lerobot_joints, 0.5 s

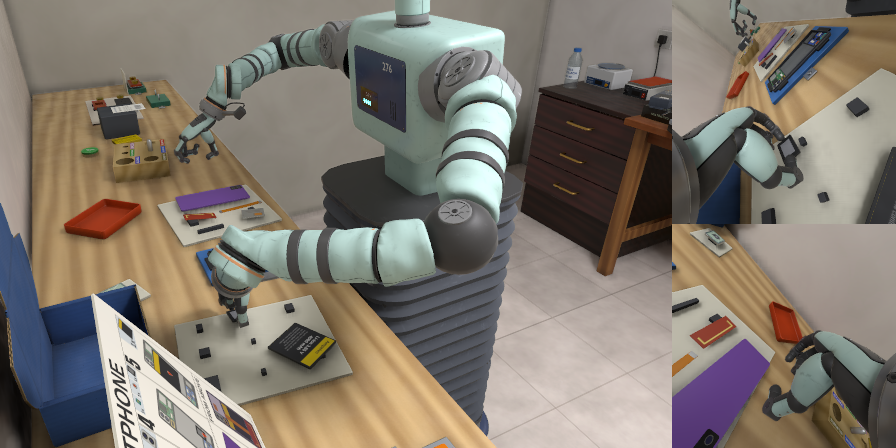R joints 7 79 -15 134 66 -77 76, 389 -329 100, -1 0 -100, 100 0 -1, 25, tips 13 13 91, 14 64 92, 5 37 62. L joints 51 57 -58 93 117 -63 -36, 463 179 23, 0 0 -100, -10 99 0, 15, tips 14 -20 90, 15 -58 91, 6 -37 54. Torso joints 289. Base. Camera 625 878 585, -39 -78 -49, -89 45 -1
{"right_j1.pos": 7.1, "right_j2.pos": 79.2, "right_j3.pos": -14.8, "right_j4.pos": 133.7, "right_j5.pos": 65.9, "right_j6.pos": -76.8, "right_j7.pos": 76.1, "right_grip.pos": 30, "right_thumb_x.pos": 12.9, "right_thumb_y.pos": 13.5, "right_thumb_z.pos": 90.7, "right_index_x.pos": 13.7, "right_index_y.pos": 64.4, "right_index_z.pos": 91.5, "right_middle_x.pos": 5.1, "right_middle_y.pos": 36.7, "right_middle_z.pos": 62.2, "left_j1.pos": 50.6, "left_j2.pos": 57.5, "left_j3.pos": -58.3, "left_j4.pos": 93.1, "left_j5.pos": 116.7, "left_j6.pos": -62.7, "left_j7.pos": -36.0, "left_grip.pos": 18, "left_thumb_x.pos": 14.0, "left_thumb_y.pos": -20.3, "left_thumb_z.pos": 90.2, "left_index_x.pos": 14.6, "left_index_y.pos": -58.5, "left_index_z.pos": 91.2, "left_middle_x.pos": 5.6, "left_middle_y.pos": -36.9, "left_middle_z.pos": 54.4, "t1.pos": 288.9, "forward.pos": 0.0, "left.pos": 0.0, "turn_left.pos": 0.0}

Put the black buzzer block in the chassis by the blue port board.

{"right_j1.pos": 7.1, "right_j2.pos": 79.2, "right_j3.pos": -14.9, "right_j4.pos": 133.7, "right_j5.pos": 65.8, "right_j6.pos": -76.8, "right_j7.pos": 76.1, "right_grip.pos": 31, "right_thumb_x.pos": 12.9, "right_thumb_y.pos": 13.4, "right_thumb_z.pos": 90.8, "right_index_x.pos": 13.4, "right_index_y.pos": 64.6, "right_index_z.pos": 92.3, "right_middle_x.pos": 5.8, "right_middle_y.pos": 36.7, "right_middle_z.pos": 62.3, "left_j1.pos": 57.9, "left_j2.pos": 48.7, "left_j3.pos": -61.9, "left_j4.pos": 95.8, "left_j5.pos": 126.9, "left_j6.pos": -80.7, "left_j7.pos": -45.6, "left_grip.pos": 14, "left_thumb_x.pos": 13.7, "left_thumb_y.pos": -21.8, "left_thumb_z.pos": 89.6, "left_index_x.pos": 15.0, "left_index_y.pos": -55.1, "left_index_z.pos": 90.2, "left_middle_x.pos": 5.5, "left_middle_y.pos": -36.9, "left_middle_z.pos": 54.3, "t1.pos": 288.9, "forward.pos": 0.0, "left.pos": 0.0, "turn_left.pos": 0.0}
